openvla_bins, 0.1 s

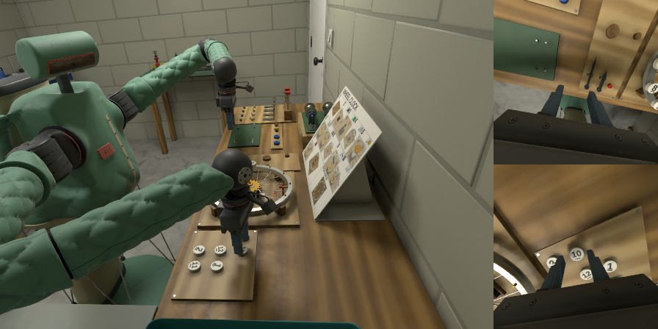R -13 191 748, 8 87 48, -27 49 -83, 42. L -61 -160 1197, 8 87 48, -8 49 -87, 45. Base. Camera 559, -8 -87 -48

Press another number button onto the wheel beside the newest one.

129 131 130 128 128 128 97 128 128 128 128 128 128 105 128 128 128
